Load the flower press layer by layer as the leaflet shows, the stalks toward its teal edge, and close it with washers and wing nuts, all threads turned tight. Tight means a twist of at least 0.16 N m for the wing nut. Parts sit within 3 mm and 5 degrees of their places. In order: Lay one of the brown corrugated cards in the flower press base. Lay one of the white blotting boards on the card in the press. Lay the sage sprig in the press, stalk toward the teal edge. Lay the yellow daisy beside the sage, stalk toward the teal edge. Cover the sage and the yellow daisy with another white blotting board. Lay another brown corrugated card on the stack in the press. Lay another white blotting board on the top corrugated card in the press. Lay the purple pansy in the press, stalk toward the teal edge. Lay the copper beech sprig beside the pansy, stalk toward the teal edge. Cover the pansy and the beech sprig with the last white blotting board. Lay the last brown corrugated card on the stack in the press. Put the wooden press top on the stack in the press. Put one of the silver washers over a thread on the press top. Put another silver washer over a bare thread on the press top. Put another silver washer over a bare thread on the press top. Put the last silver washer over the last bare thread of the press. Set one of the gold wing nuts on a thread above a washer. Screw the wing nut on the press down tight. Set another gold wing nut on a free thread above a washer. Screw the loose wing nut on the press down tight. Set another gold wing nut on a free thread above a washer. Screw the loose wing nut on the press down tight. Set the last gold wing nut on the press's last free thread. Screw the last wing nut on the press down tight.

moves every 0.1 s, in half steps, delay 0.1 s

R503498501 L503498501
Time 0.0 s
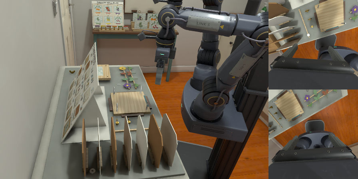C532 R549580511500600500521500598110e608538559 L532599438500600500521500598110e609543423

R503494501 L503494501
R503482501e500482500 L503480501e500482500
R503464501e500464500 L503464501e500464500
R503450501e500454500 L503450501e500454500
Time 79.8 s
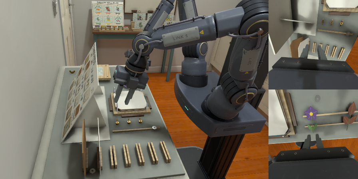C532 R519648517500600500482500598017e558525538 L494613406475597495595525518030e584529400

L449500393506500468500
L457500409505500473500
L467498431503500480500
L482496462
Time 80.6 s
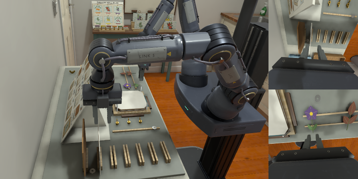C532 R519648517500600500482500598017e558525538 L483614382500600500598500518030e560547393

hold
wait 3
L503498503
hold
L501498504
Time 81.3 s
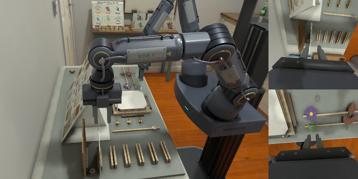C532 R519648517500600500482500598017e558525538 L483614382500600500598500518030e560547394

hold
hold
R502508499
R502520499
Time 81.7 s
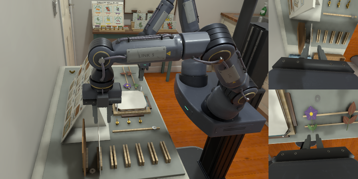C532 R519648517500600500482500598017e558525538 L482614382500600500598500518030e560547394

R502532499
R503536501
R503532501
R503526501
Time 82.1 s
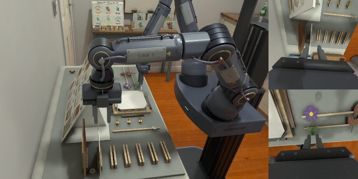C532 R519655517500600500481500598017e552527535 L482614382500600500598500518030e560547394

R502516499
R502506499
hold
hold
R501500502500500500483
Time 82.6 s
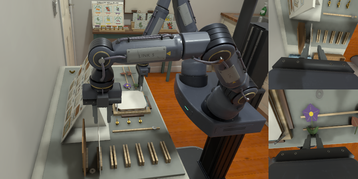C532 R519658517500600500482500598017e549529533 L482614382500600500598500518030e560547394

hold
hold
hold
hold
hold
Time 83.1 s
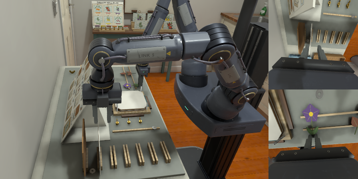C532 R519658517500600500482500598003e549529533 L482614382500600500598500518030e560547394

hold
hold
R503480501
R503460497
R502436482
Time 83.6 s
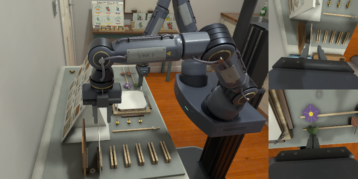C532 R519657517500600500482500598001e550528534 L482614382500600500598500518030e560547394

R501420466
R499416443
R500422423
R501446408
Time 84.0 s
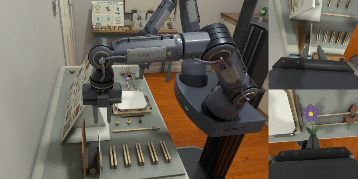C532 R519642510499600500481500598001e562523538 L483613382500600500598500518030e560547394

R501468396
R501490389
R500504386
R501526389
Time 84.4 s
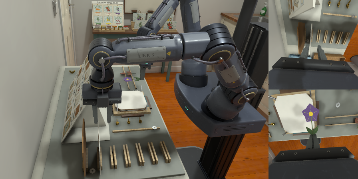C532 R519634489500600500482500598001e562523529 L482614382500600500598500518030e560547394

R501544400
R502544427 L503498501
R502536451
R502520476
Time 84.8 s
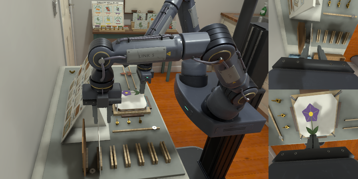C532 R519641468500600501482499598001e555528511 L482614382500600500598500518030e560547394

hold
hold
hold
hold
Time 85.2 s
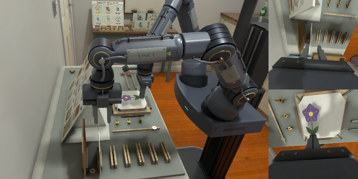C532 R519644465500600500482500598001e554530508 L483614382500600500598500518030e560547394

hold
R499498504
hold
hold
hold
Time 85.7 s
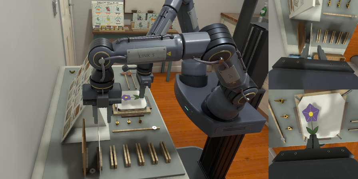C532 R518644465500600500482500598001e554530508 L482614382500600500598500518030e560547394

R503506501
R501514502
R501524502
R499530503
R501528502
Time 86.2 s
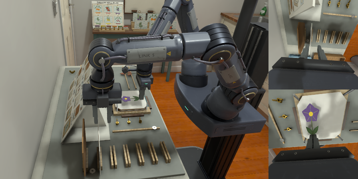C532 R518647465500600500482500598001e553531507 L482614382500600500598500518030e560547394

R501522502
R503514501
R503508501500500500513
hold
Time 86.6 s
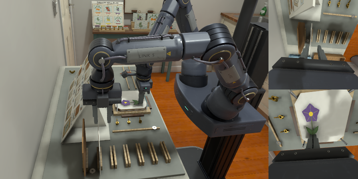C532 R518652465500600500481500598001e550533504 L482614382500600500598500518030e560547394

hold
R501498502
hold
hold
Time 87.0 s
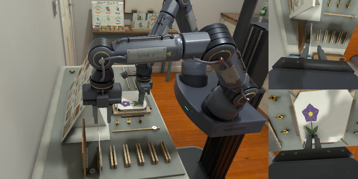C532 R518652465500600500481500598014e550533504 L482614382500600500598500518030e560547394

hold
hold
R501474504
R500452513500500500504
R497446550
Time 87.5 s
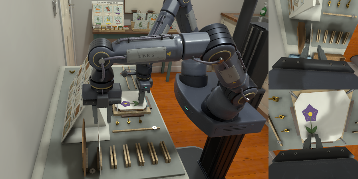C532 R518649466500600500482500598014e551533505 L482614382500600500598500518030e560547394

R492454592
R490462620
R489472629
R488484634
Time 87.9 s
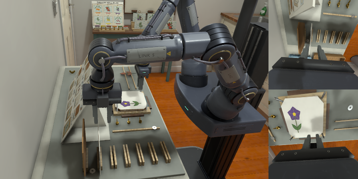C532 R516640485500600500482500598018e556526520 L482614382500600500598500518030e560547394

R489492636500500500500
R489498636
R488500634
R488506634
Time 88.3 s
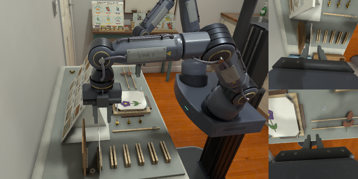C532 R513639513500600499482501598018e560524538 L482614382500600500598500518030e560547394

R490514633
R490528627
R490538620
R491540601
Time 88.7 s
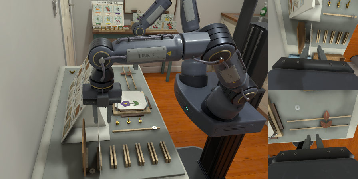C532 R511643540500600499481501598018e562525549 L483614382500600500598500518030e560547394

R495530574
R498514537
R500504513
hold
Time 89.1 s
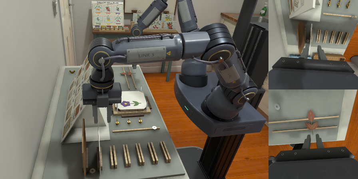C532 R509648553500600499482501598018e557528553 L482614382500600500598500518030e560547394

hold
hold
hold
R503498497
hold
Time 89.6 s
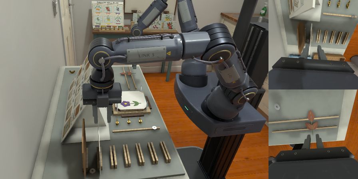C532 R509648553500600500482500598018e557528552 L482614382500600500598500518030e560547394

hold
hold
R502510499
R501520497
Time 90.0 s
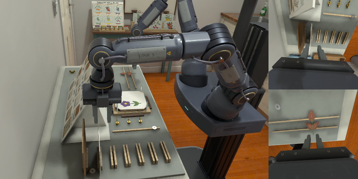C532 R509648553500600500482500598018e557527552 L482614382500600500598500518030e560547394

R501532497
R502536499
R502534499
R502526499
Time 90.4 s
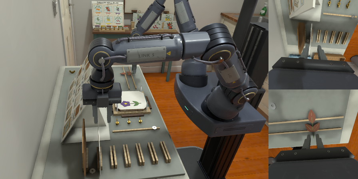C532 R509655552500600500482500598018e552530551 L482614382500600500598500518030e560547394

R502514499
R503506501
hold
hold
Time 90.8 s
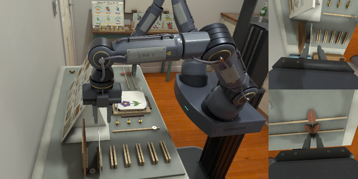C532 R509658552500600500482500598018e549532551 L482614382500600500598500518030e560547394

R502498499500500500482
hold
hold
hold
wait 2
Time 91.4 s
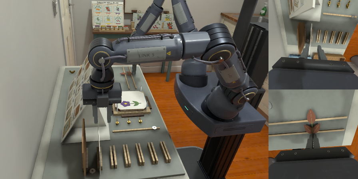C532 R509658552500600500482500598002e549532551 L482614382500600500598500518030e560547394

hold
hold
R501480502
R501458497
R503434478
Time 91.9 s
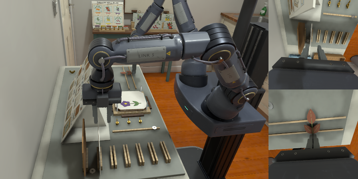C532 R509656552500600500482500598001e550531551 L482614382500600500598500518030e560547394

R505424454
R504420428
R505428411
R504444399
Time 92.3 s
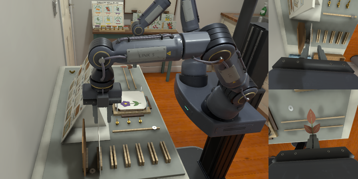C532 R510640541500600500482500598001e562525550 L483614382500600500598500518030e560547394

R505462390
R507482383e488496453
R506496381
R507506377
